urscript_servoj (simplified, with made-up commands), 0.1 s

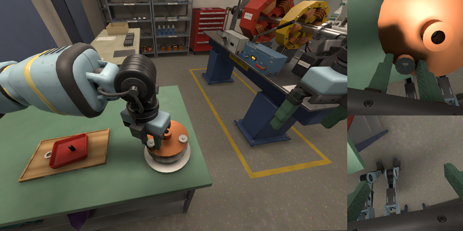R joints 130 64 -74 122 -68 111 -117, 376 -300 232, -1 0 -100, 0 -100 0, 110. L joints 123 25 -89 113 -81 91 64, 410 57 120, 0 0 -100, -42 -91 0, 35. Torso joints 419. Base. Camera 189 -3 449, 71 -2 -70, -3 -100 0
right: servoj([2.2627, 1.1250, -1.2908, 2.1344, -1.1856, 1.9308, -2.0453])
right: rq_move(0)
left: servoj([2.1506, 0.4311, -1.5464, 1.9694, -1.4213, 1.5944, 1.1138])
left: rq_move(174)
set_torso([0.419])
set_base([0.000, 0.000, 0.0000])

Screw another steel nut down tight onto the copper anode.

left: rq_move(255)
